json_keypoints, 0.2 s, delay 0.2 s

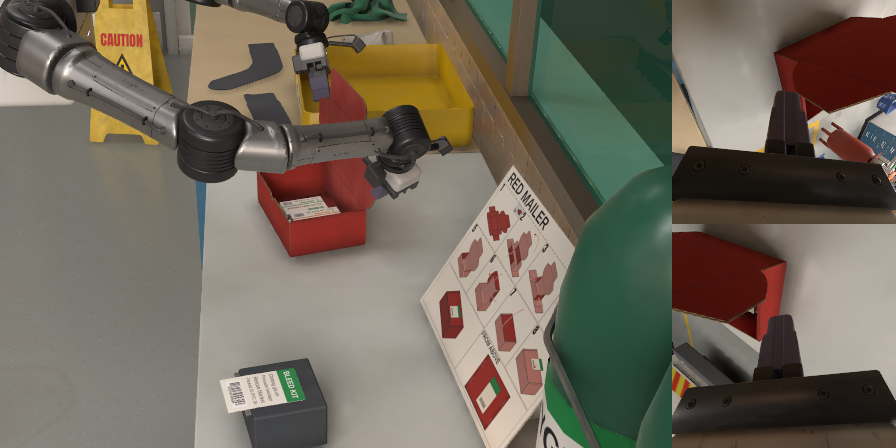R 637 -278 977, -12 50 -86, 52 -71 -48, 0. L 555 149 984, 14 -56 -82, -17 -83 53, 0. Camera 413 -1868 1827, 8 86 -50, 100 -8 1
{"right": {"points": [651.3, -338.3, 1079.7, 631.6, -271.4, 981.5, 642.0, -285.5, 971.8]}, "left": {"points": [538.3, 215.5, 1082.4, 553.7, 140.6, 989.4, 557.1, 157.2, 978.8]}}

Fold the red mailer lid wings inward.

{"right": {"points": [678.8, -337.1, 1083.7, 656.2, -263.6, 991.1, 667.3, -276.6, 980.2]}, "left": {"points": [538.2, 215.5, 1082.5, 553.5, 140.4, 989.6, 557.0, 157.3, 978.7]}}
